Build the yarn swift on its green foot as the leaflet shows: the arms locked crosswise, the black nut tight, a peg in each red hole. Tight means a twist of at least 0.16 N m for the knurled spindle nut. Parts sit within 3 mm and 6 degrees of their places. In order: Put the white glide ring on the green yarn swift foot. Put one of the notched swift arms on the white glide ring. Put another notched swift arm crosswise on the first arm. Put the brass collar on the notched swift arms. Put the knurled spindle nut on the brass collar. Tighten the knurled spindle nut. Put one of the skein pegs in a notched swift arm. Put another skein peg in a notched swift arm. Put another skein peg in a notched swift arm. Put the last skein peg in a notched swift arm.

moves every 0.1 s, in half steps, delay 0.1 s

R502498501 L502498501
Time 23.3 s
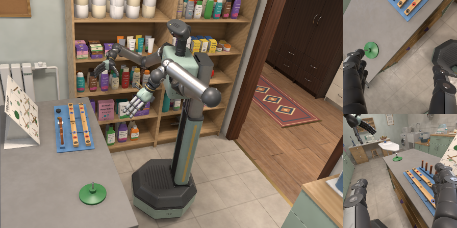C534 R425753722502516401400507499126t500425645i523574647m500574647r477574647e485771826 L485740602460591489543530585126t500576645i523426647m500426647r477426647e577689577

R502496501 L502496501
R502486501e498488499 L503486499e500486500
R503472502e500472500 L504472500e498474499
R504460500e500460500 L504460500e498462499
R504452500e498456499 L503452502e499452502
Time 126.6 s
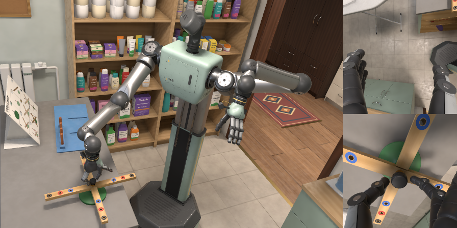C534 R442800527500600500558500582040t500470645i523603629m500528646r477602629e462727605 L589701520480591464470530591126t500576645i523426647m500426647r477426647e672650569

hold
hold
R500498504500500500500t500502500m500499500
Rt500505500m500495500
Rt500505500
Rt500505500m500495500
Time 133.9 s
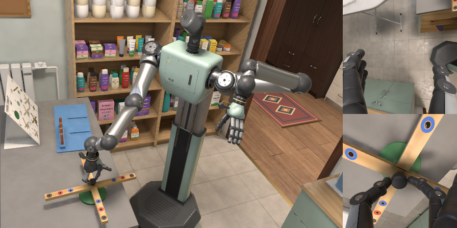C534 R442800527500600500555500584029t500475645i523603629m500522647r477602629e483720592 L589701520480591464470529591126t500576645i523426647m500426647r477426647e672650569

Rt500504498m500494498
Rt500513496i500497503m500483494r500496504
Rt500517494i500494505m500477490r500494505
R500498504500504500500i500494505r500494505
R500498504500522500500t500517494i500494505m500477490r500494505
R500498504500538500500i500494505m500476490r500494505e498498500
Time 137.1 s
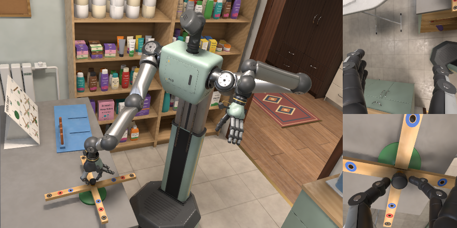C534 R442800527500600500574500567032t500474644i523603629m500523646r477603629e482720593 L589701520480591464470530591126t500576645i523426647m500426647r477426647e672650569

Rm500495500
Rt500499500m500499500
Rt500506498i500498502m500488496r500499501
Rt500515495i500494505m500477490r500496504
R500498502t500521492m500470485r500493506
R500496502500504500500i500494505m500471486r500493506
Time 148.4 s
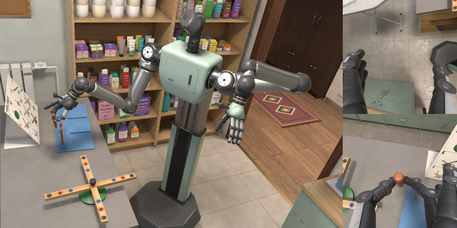C534 R382754582448577463437495578009t500485644i523586642m500512646r477580645e473759643 L589701520480591464470530591126t500576645i523426647m500426647r477426647e672650569

R547490382496478498500
R550494385496478498500
R554496387496478498500
R560498390498478498500
R568498391498478500500
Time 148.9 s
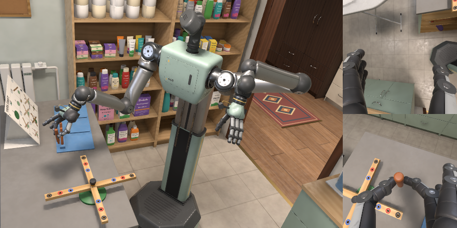C534 R398752546459577451422498562009t500485644i523586642m500512646r477580645e468753633 L589701520480591464470530591126t500576645i523426647m500426647r477426647e672650569

R571500397498478500500
R577504400498478500500e489478469
R583506404498478500500e491478469
R586510407498478500500e497480468
R590516411498478500500e503482468
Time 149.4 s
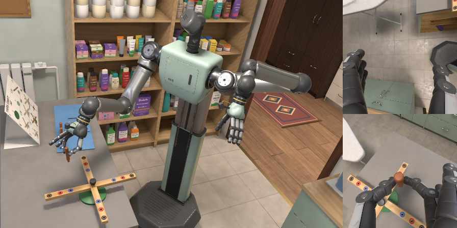C534 R418754520469577444412498547009t500485644i523586642m500512646r477580645e466749626 L589701520480591464470530591126t500576645i523426647m500426647r477426647e672650569

R591522417498478500500e503482470
R595530422496478500500e505484474
R594540428494478499500e506488479
R589554435492480499500
R583568440492482501500
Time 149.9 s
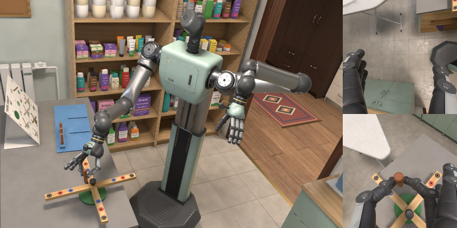C534 R443763497480575437404499528009t500485644i523586642m500512646r477580645e468744619 L589701520480591464470530591126t500576645i523426647m500426647r477426647e672650569

R569578453490484501500
R548586469490490499500
R530582483494494499500
R513556495e502500498
R504534502498498500500e498498500
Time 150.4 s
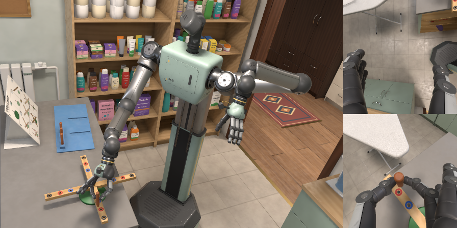C534 R458784487487572432402499518009t500485644i523586642m500512646r477580645e471744617 L589701520480591464470530591126t500576645i523426647m500426647r477426647e672650569

R500514504
R500500504498500500500
hold
hold
R500498502
R502498504
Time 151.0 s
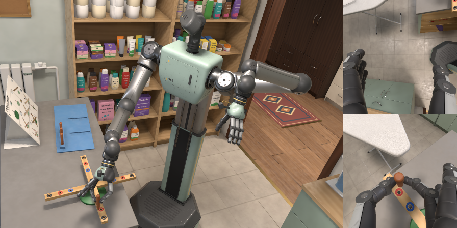C534 R458787487487571431402500518009t500485644i523586642m500512646r477580645e470745617 L589701520480591464470530591126t500576645i523426647m500426647r477426647e672650569

R508504515500500502500
R513510526
R513516526500500502500
R506518517
R503518508
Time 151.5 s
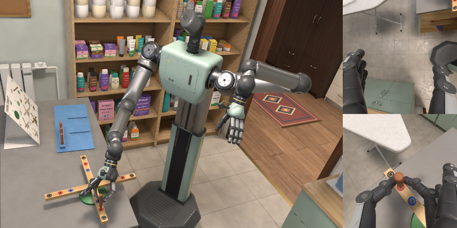C534 R460790491486571431402498518009t500485644i523586642m500512646r477580645e471748621 L589701520480591464470529591126t500576645i523426647m500426647r477426647e672650569

R502516504
R500516502
R498516502
R500514504
R500512504
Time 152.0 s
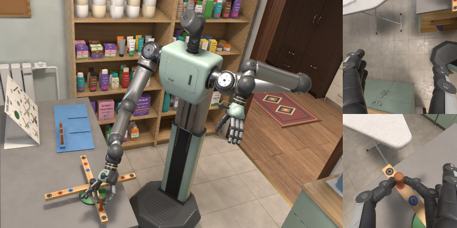C534 R461795491486571431402498518009t500485644i523586642m500512646r477580645e472748622 L589701520480591464470529591126t500576645i523426647m500426647r477426647e672650569

hold
hold
R500498502
hold
Rt500512495m500483492
R500496502t500504499m500494498
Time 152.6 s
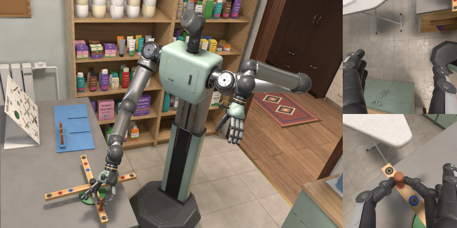C534 R461797491486571431402498518010t500485644i523586642m500512646r477580645e472748622 L589701520480591464470530591126t500576645i523426647m500426647r477426647e672650569

Rt500499500m500501500
R500496504
Rt500499500
Rt500499500m500500499
Rt500497500m500502500
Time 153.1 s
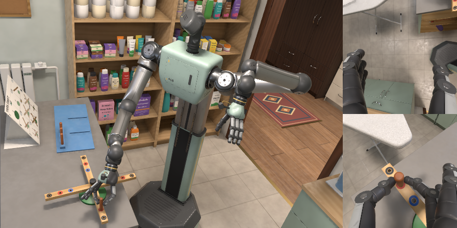C534 R461796491486571431402498518014t500483645i523586642m500515647r477580645e472748622 L589701520480591464470529591126t500576645i523426647m500426647r477426647e672650569

Rt500493500i500505496m500507500r500507496
Rt500493500i500509494m500507500r500513492
Rt500496500i500513490r500517489
R500494502i500510492m500502500r500513491
R500480502r500510492
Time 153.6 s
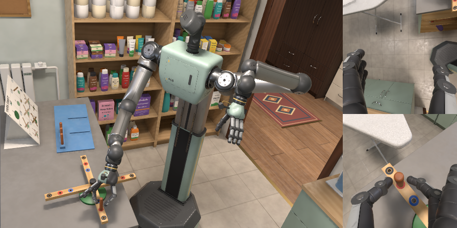C534 R461796491486571431402498518027t500477645i523596635m500522646r477594636e472748622 L589701520480591464470529591126t500576645i523426647m500426647r477426647e672650569

R498464504i500508493r500506495
R494446517502502500500e487500509
R488434535504504498500i500507494r500502498e486506519
R479438566506510497500
R468446597509514495500i500502498r500501499
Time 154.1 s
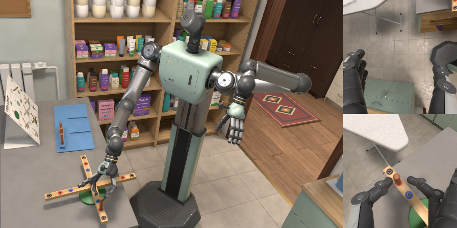C534 R459784496485572432402498520027t500477645i523602630m500522646r477601630e470749624 L589701520480591464470529591126t500576645i523426647m500426647r477426647e672650569

R464458615507516495500
R459470620507518495500
R459480622505518494500
R457486622502518496500e532532574
R455490620502518498500e533526572
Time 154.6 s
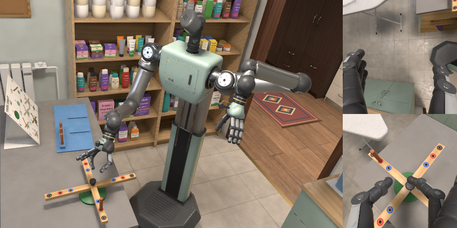C534 R449775527478576439406502535027t500477645i523603629m500522646r477602629e475760643 L589701520480591464470529591126t500576645i523426647m500426647r477426647e672650569

R453490622502520498500
R453494624500522498500
R451496620500522500500
R447498621502522502500
R445498617504522502500
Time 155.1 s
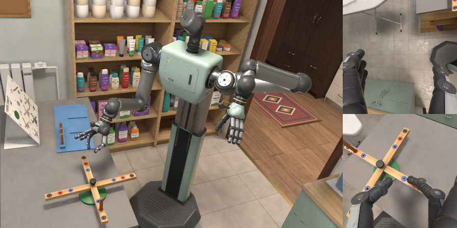C534 R434773562466576445416502554027t500477645i523603629m500522646r477602629e491766664 L590701520480591464470529591126t500576645i523426647m500426647r477426647e672650569

R441500616504522504500
R440500612504524504500
R436500610504524504500
R432502611506524505500
R430504607506524505500e505500513
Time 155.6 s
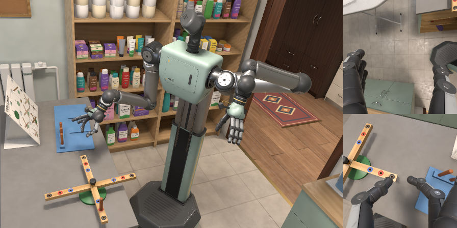C534 R419773589454576454428498569027t500477645i523603629m500522646r477602629e502766670 L589701520480591464470529591126t500576645i523426647m500426647r477426647e672650569

R427506605506526505500e490500519
R425510603506526505500e486498523
R423516602504526502500e481498526
R423522598500522502500e479498530
R422530594498520504500e480498534
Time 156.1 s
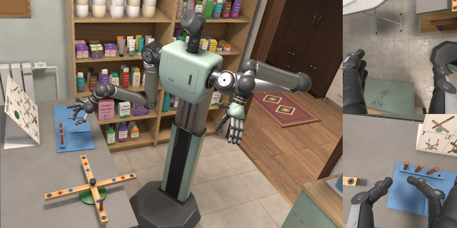C534 R399777617443576469446493584027t500477645i523603629m500522646r477602629e502766673 L589701520480591464470529591126t500576645i523426647m500426647r477426647e672650569

R424546590493518505500e485496545
R431560585489516505500e491496549
R449568567487512505500e501492546
R463576548489508505500
R481562524494504503500
